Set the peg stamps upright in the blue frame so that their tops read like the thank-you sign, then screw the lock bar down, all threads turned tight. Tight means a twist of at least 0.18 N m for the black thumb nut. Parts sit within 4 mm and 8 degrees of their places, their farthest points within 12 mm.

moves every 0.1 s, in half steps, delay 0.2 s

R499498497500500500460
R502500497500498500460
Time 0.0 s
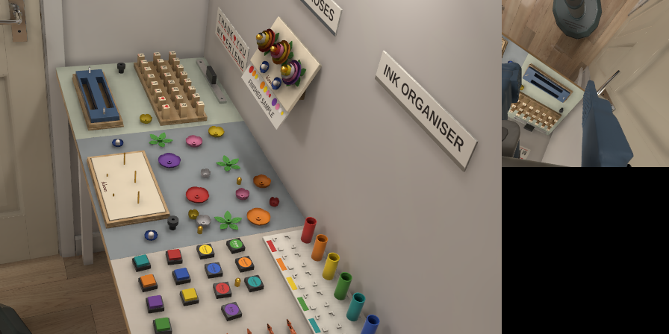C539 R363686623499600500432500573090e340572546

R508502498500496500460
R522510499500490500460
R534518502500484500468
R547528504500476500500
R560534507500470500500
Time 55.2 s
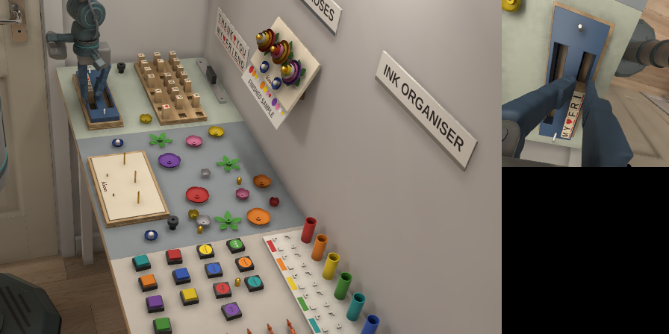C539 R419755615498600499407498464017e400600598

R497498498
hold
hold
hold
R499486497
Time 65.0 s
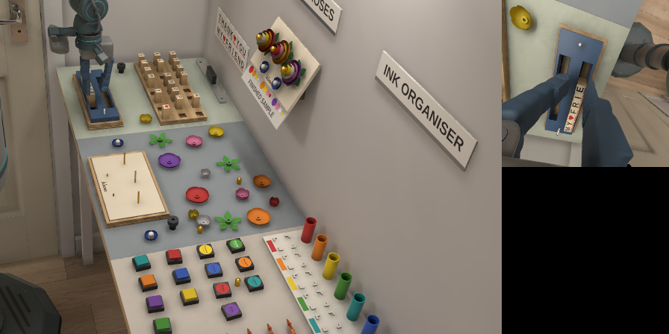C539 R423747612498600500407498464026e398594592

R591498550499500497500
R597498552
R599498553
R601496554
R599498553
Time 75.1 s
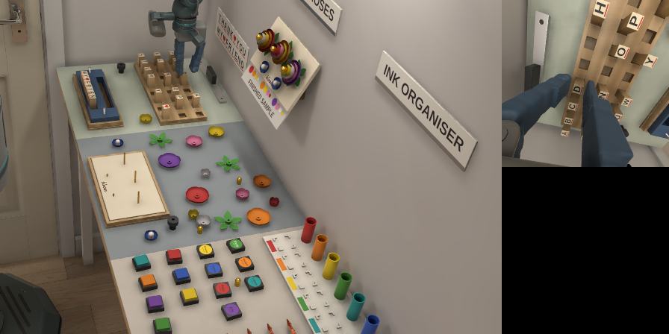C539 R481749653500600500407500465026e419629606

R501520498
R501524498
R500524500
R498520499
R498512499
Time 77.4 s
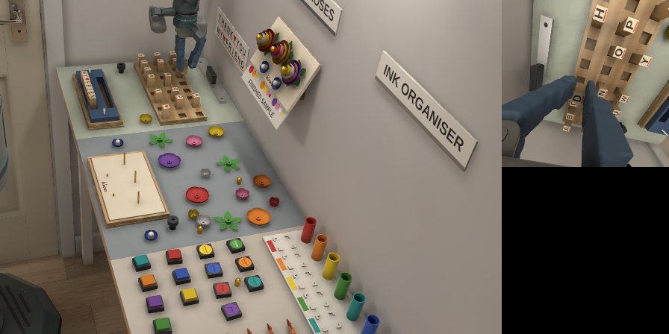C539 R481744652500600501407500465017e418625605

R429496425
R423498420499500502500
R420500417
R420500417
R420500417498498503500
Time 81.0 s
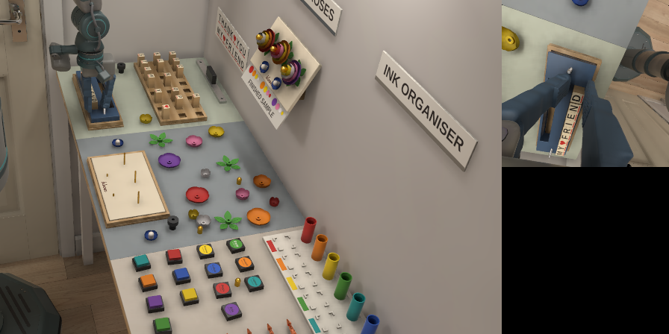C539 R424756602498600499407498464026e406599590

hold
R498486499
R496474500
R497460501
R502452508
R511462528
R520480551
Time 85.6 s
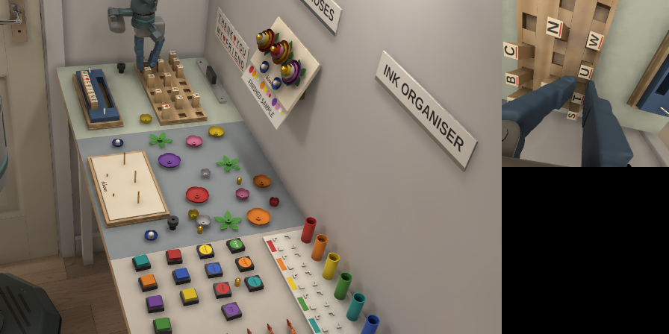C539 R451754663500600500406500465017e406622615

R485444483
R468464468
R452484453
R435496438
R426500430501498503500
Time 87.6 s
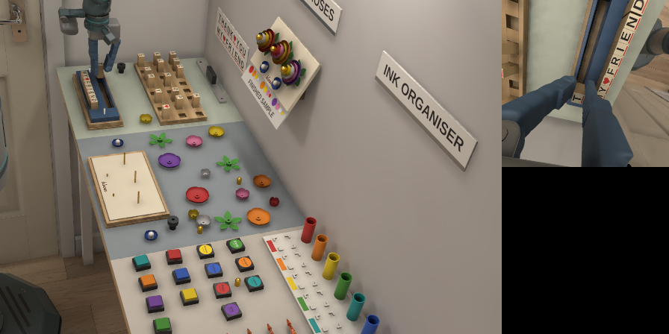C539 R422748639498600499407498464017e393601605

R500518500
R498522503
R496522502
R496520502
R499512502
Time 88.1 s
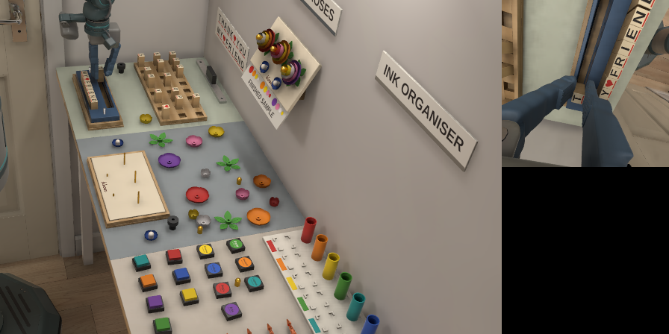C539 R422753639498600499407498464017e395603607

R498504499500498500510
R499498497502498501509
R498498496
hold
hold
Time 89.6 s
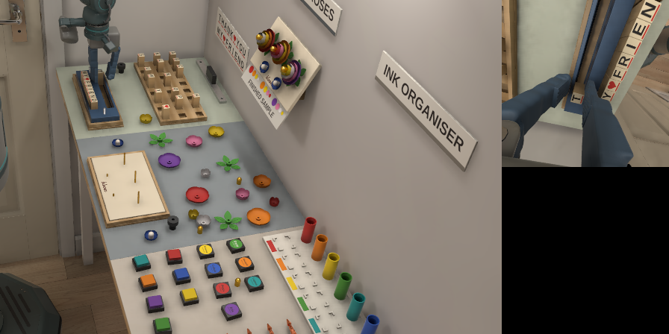C539 R422755640498600500407498463026e396605609

R539464491
R563482486
R588494480498502499500
R605496476
R611496473
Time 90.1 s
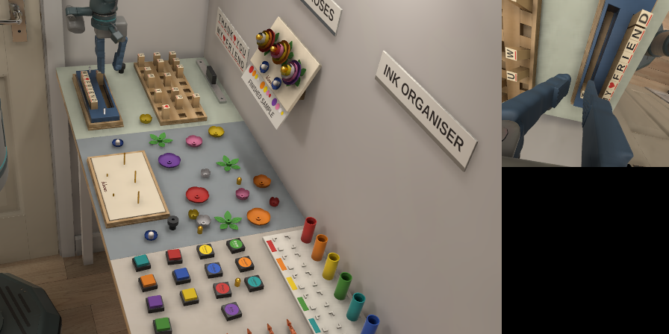C539 R429746638498600500407498463026e396601603

R612498472501500498500
R613498474
R613498474
R613498474499500497500
R610496475
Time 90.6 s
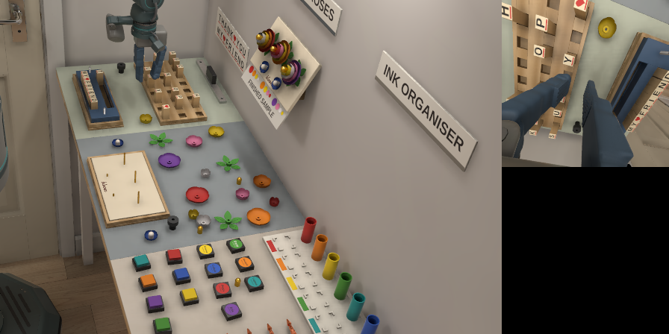C539 R457746632498600500407498464026e410608597

R605498476500502496500
R597500478
R572506484
R544510490
R519512496
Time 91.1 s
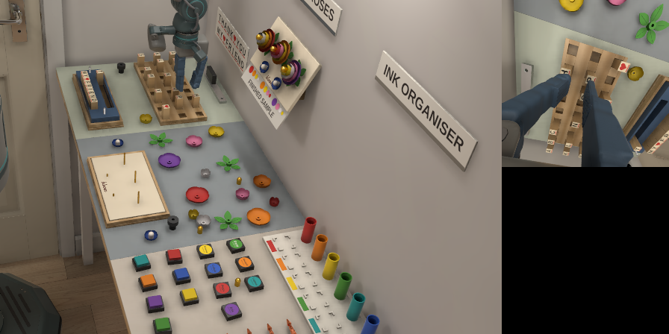C539 R486746626499600500406499465026e423619591

R506508499
R497504501
hold
hold
hold
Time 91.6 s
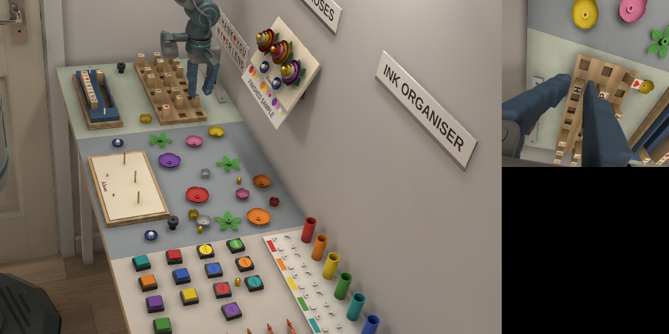C539 R492749624500600500406500465026e426624591

hold
hold
R497498501
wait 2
R497502501
R497508501
R497516501500498500500
R500522500
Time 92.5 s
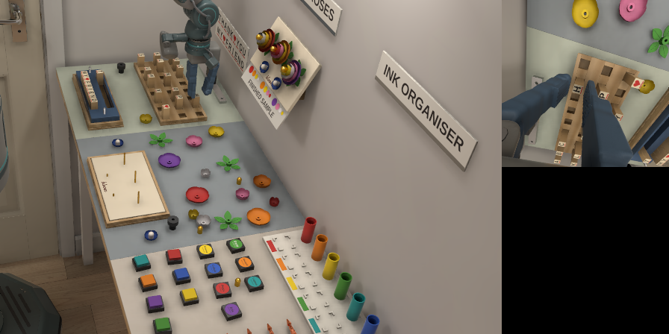C539 R492749624500600500406500465026e426624591

R500524500
R500520500
hold
R497502501
hold
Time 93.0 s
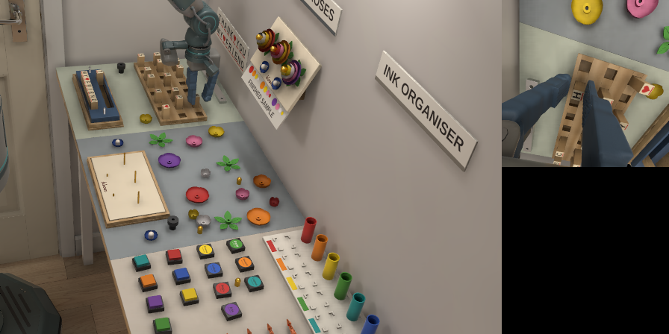C539 R492755625500600500407500464026e428628592

R497500498500500500474
R498498499
hold
hold
hold
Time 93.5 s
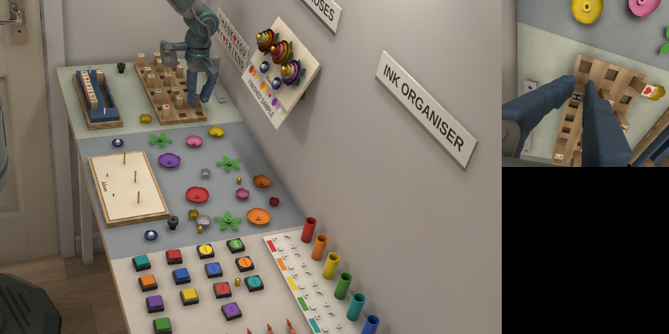C539 R492756625500600500407500464017e428629592

hold
R497486498
R498472499
R498448499
R496434500
R483434501
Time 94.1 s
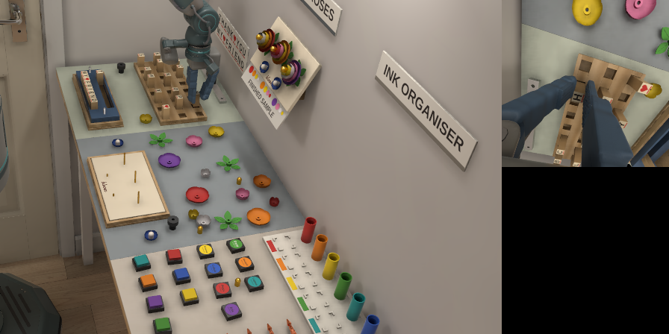C539 R492752625500600500407500464017e428627591

R465450504
R438472508
R415490510
R397498513
R388498512
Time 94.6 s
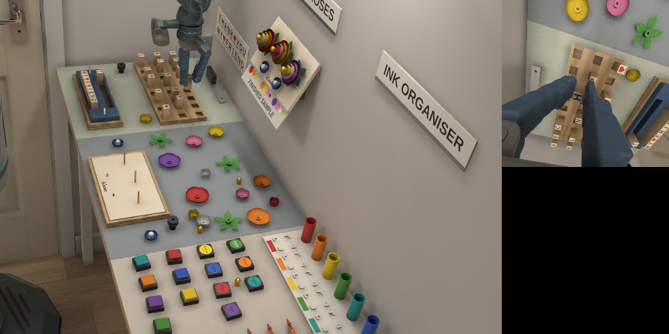C539 R484741626500600500407500464017e421616590

R385498513
R385498513501500503500
R385500513500500504500
R387500511
R387500511
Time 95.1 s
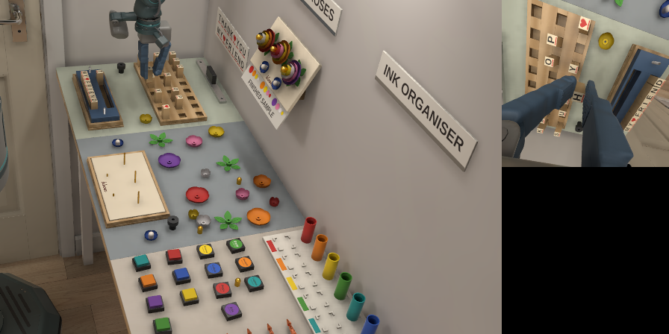C539 R455741629500600500407500464017e408604594

R391498512
R405504511
R424512511
R452524512501498503500
R475530510
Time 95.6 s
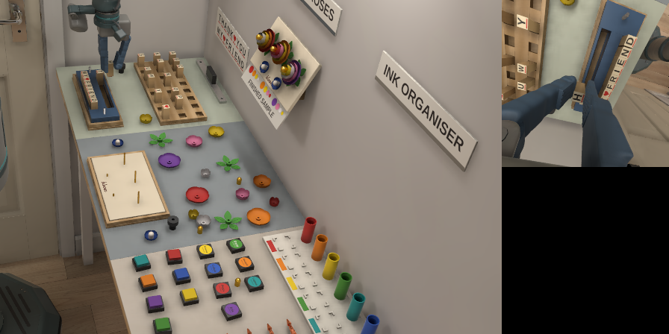C539 R428742633499600500407499464017e395596598

R492524505
R497512501
R499502497
R499500497
hold
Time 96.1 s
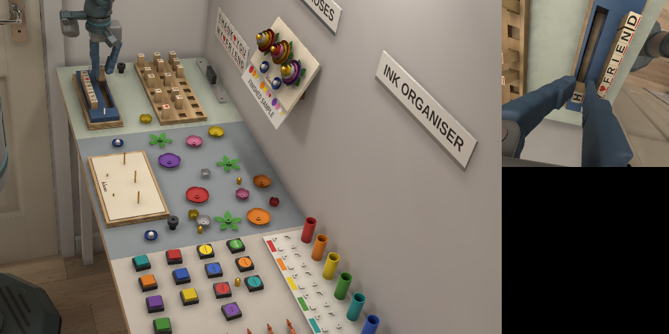C539 R423748635498600500407498463017e395599603

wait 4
R500498496
hold
hold
hold
R498504499
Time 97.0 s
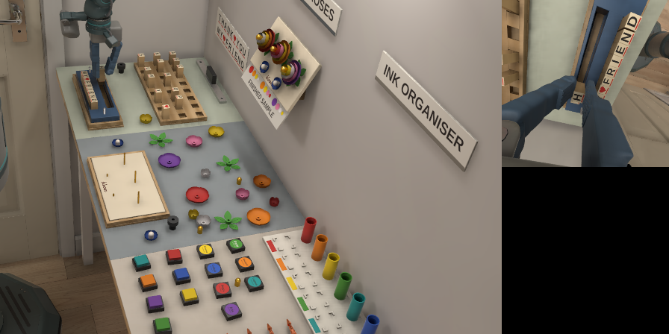C539 R424748635498600500407498463017e395600603

R497510501
R496518502
R498520503
R498522503
R498520503
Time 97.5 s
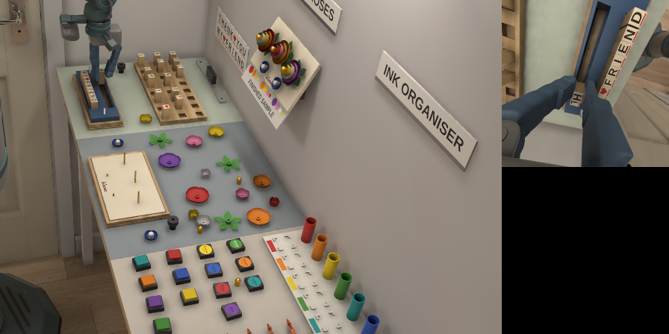C539 R423751635498600499407498463017e396601604

R497512501
R498504499500502500510
R498498496500502500509
R498498496500500500500
hold
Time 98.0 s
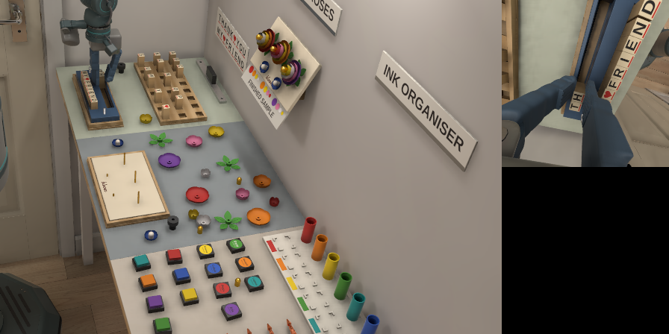C539 R423755636498600499407498464019e397605607

hold
hold
R497488498
R497476498
R500460500
R508452505
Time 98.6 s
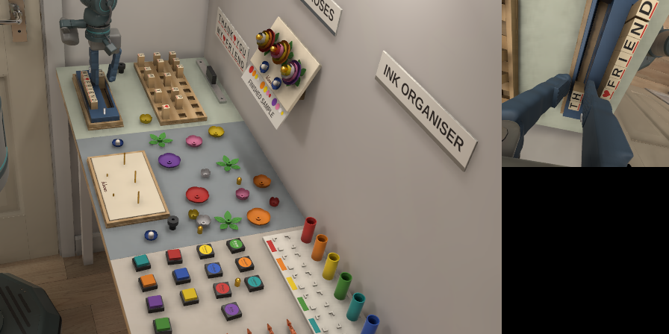C539 R423754636498600499407498464026e397604606

R523462519
R539480536
R556494554503500499500
R569498567
R575498573503500499500
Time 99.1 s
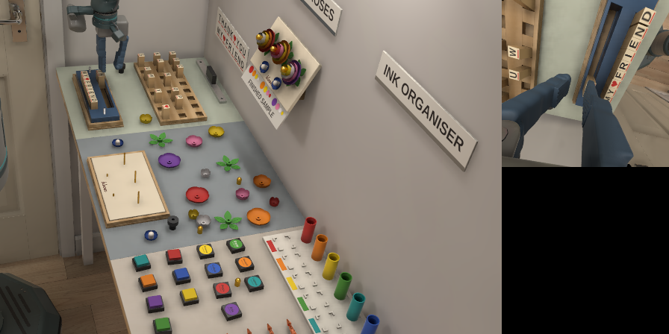C539 R429746641498600500407498464026e395601604

R576496574503502499500
R576496574
R576496574503500499500
R576498574506500499500
R575498573
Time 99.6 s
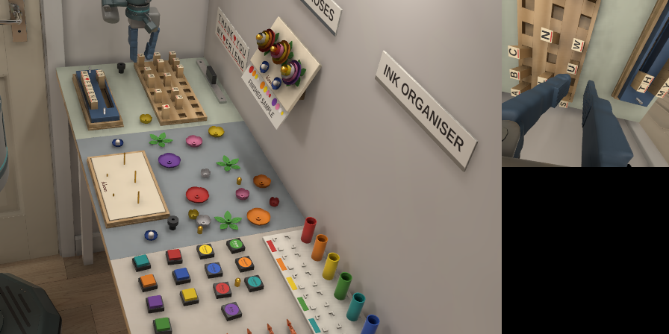C539 R449746661498600501407498464026e403613610

R571498568
R563500561504500498500
R548506544
R530510528
R514510511
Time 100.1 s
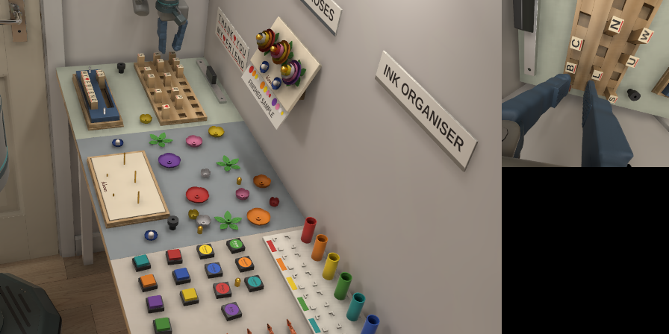C539 R467746679498600504407499464026e411632617

R503508502
R501504498
hold
hold
hold
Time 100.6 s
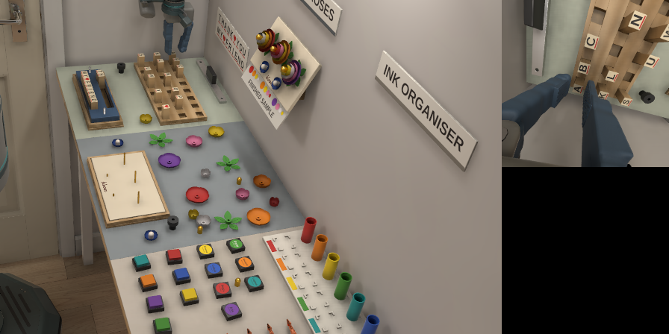C539 R470749682498600504407500464026e412639619

R498502499
R498508499502500501500
R498518499
R501524498
R501524498
R501518498
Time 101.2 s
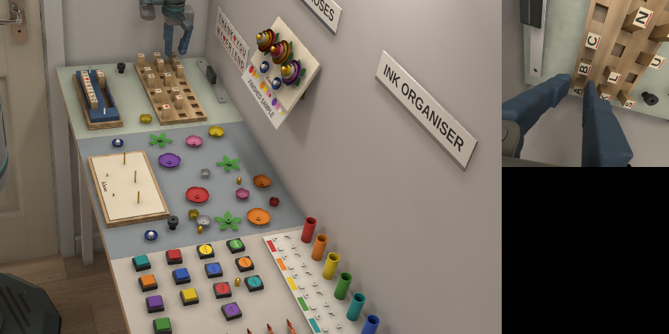C539 R470752682498600505407500464026e413640619

R499508497
R499504497
hold
hold
hold
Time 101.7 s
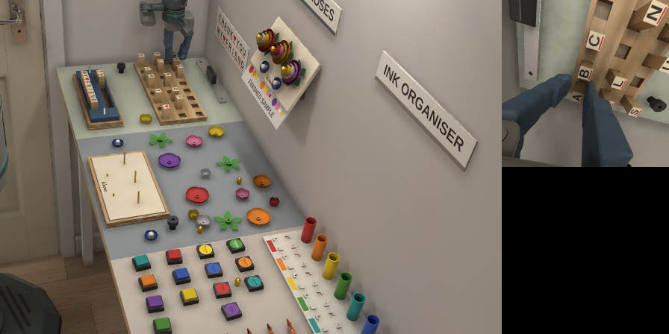C539 R471756682498600505407500464026e414644619

R498496496500500500474
hold
hold
R498498499
hold
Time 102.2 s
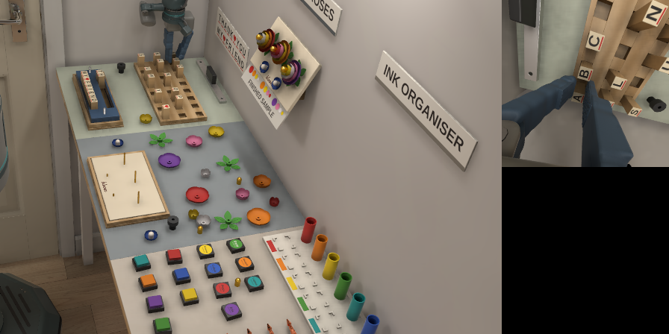C539 R470755682498600505407500464017e414644619

hold
hold
R499486497
R499472497
R499446497
R497430493
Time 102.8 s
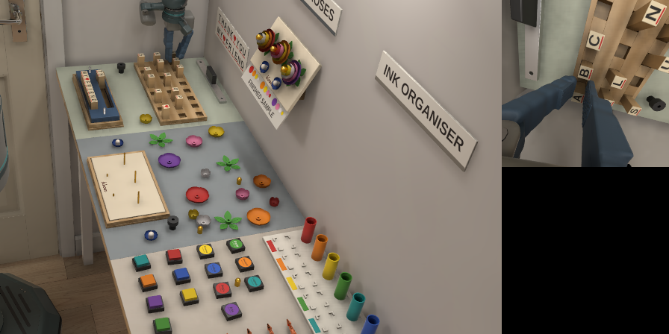C539 R470754682498600505407500464017e414644619

R489430484
R478450467
R461472445
R446490424
R436498410
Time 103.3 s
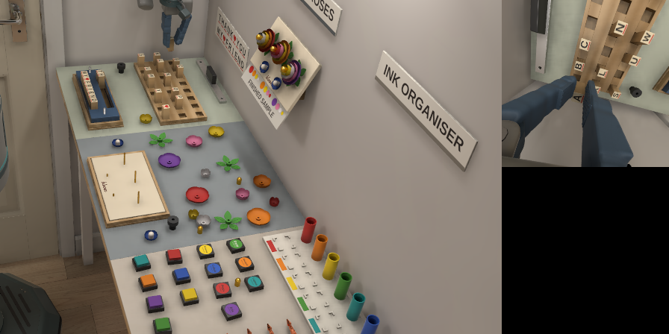C539 R468740678498600505407500464017e411631616

R432498405499500502500
R430498404
R430500401498500503500
R430500401
R430500404498498503500
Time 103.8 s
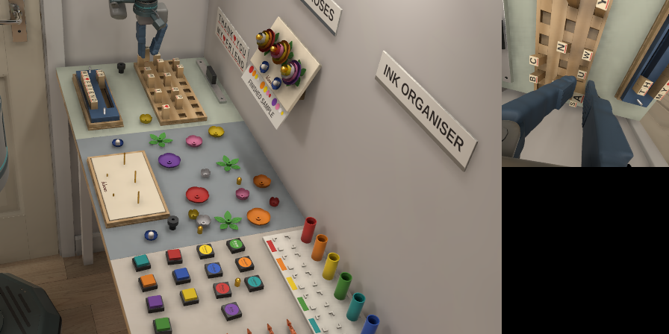C539 R451741655498600506407500464017e404610606

R428500412
R427500421
R433504441
R444510465
R463522488
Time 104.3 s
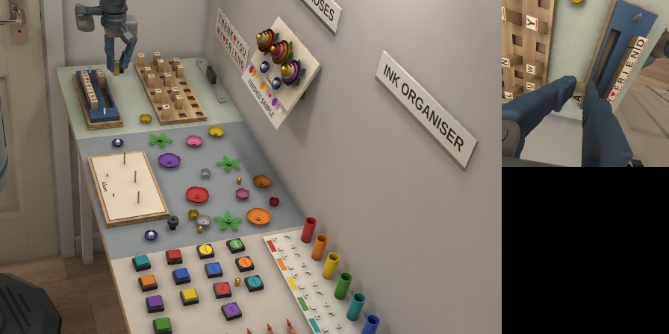C539 R432741632497600505407499464017e398597597

R478530501
R491526504
R496512502
R498502499502500501500
R499500497
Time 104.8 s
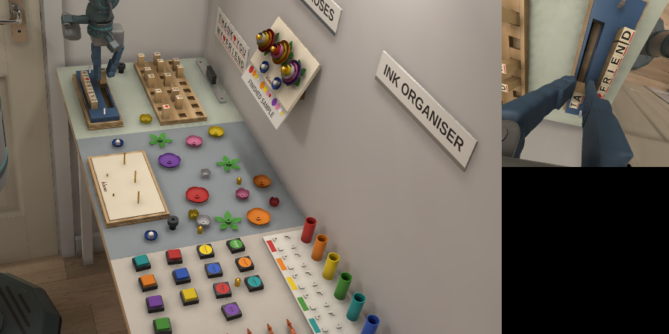C539 R425748631497600504407498464017e397598599

R499500497
hold
hold
R498504499
R499510502
R498518503
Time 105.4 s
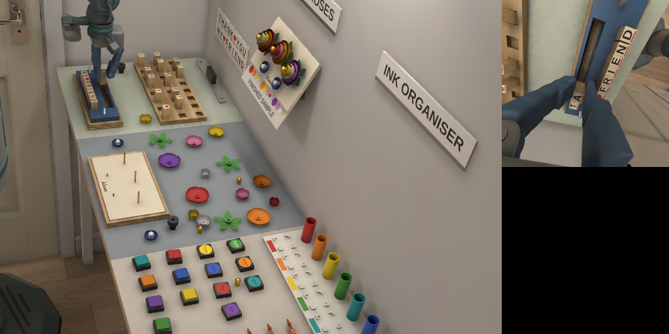C539 R425748631496600505407498464017e398599599

R498520503
R496522502
R496518502
R497512501
R500504500500500500510
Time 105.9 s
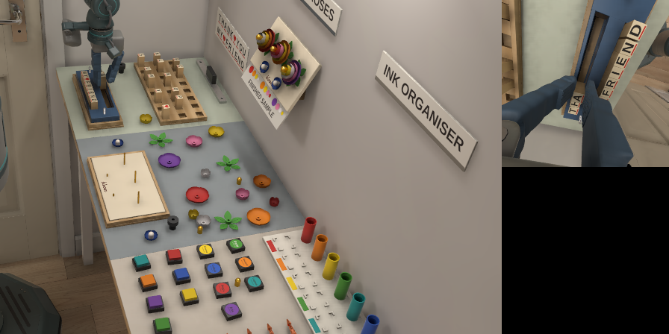C539 R425753632496600505407498464017e400602602

R498500499500500500509
hold
hold
hold
hold
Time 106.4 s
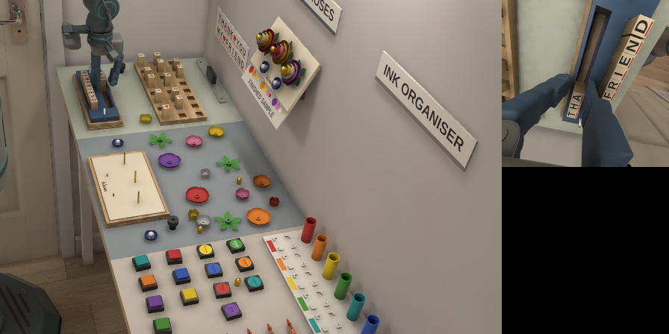C539 R425755632496600504407498464026e400604603

R499486497
R499474497
R503458499
R512452503498500499500
R536464514
R560484521498500499500
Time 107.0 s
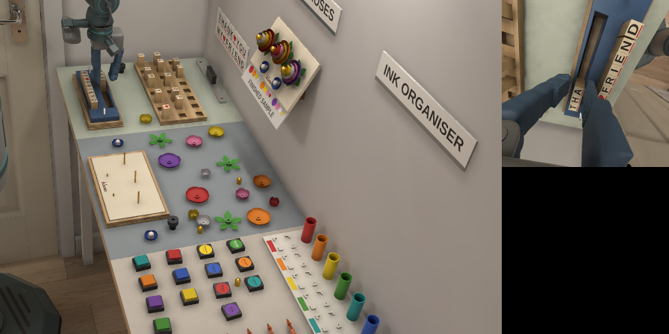C539 R425749632496600505407498464026e398600601

R585496530498500499500
R598498536498500496500
R606496538498502496500
R606496538498502496500
R601498538498500496500
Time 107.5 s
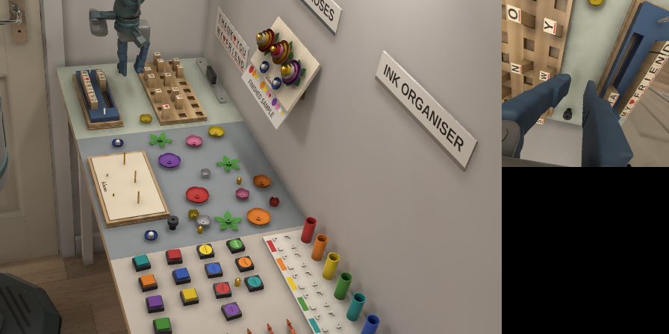C539 R445746639498600502407499464026e403604600

R590500533498500496500
R567506526
R544512516
R520512506
R504508500499500497500
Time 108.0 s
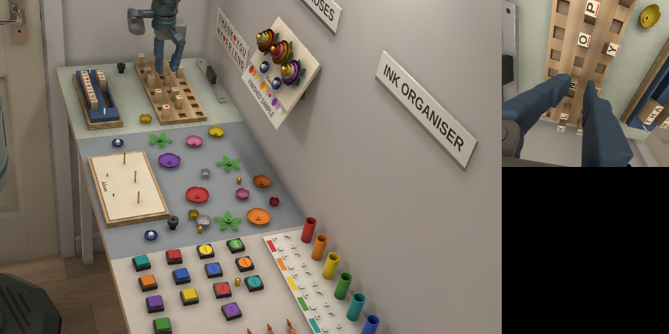C539 R468747648499600500407499464026e413617604

hold
R497502501
R498500499
hold
hold
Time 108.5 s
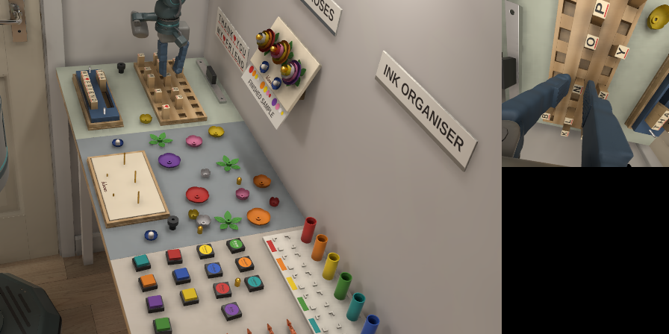C539 R469749648500600500407500464026e415620605

R498502499
R501508498
R501518498
R501524498
R498524499
R498518499
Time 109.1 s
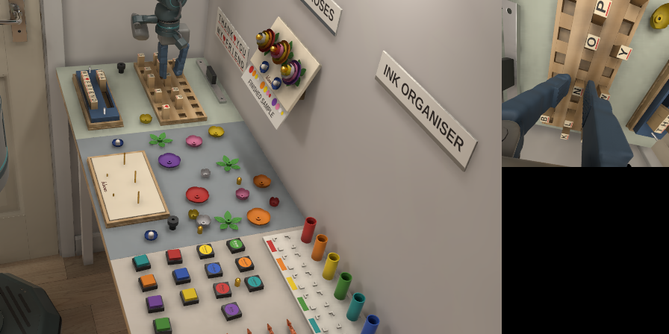C539 R470751648500600500407500464026e415622605

R498510499
R500504500
hold
hold
R497496498500500500474
